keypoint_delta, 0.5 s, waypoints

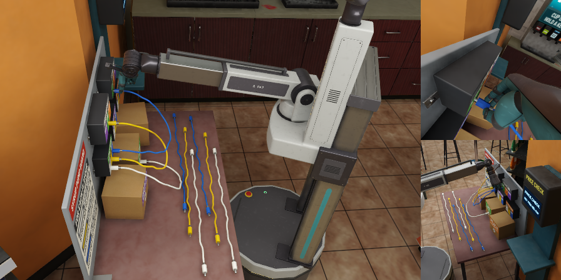R -332 963 1386, -26 96 -10, -10 7 99, 9, tips 15 36 122, 24 61 123, 7 59 123, -8 29 64, -17 31 57. Base. Camera 2095, 4 66 75, 100 -6 0

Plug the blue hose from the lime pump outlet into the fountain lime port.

R485501495498501509500499492t505534481i496482494m498480490r500500499l501500501 B500500500
